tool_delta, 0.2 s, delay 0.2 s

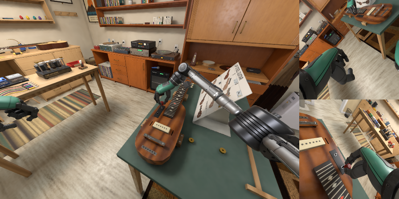R 73 377 460, 0 100 1, -100 0 -1, 11, tips 15 31 124, 23 55 125, 6 59 126, -10 43 56, -22 42 51. L -450 288 229, 0 100 0, -68 0 -73, 13, tips 17 -27 106, 17 -67 108, 6 -43 74, -10 -40 66, -21 -39 59. Base. Head 0 30. Camera 1293, 0 61 79, 100 0 0

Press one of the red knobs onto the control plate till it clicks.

R502501500499500500489t502519494i498492497m499489495r500499500l500500500 L500500500500500500501t500500500i500501499m500499499r500500500l500500500 B500500500
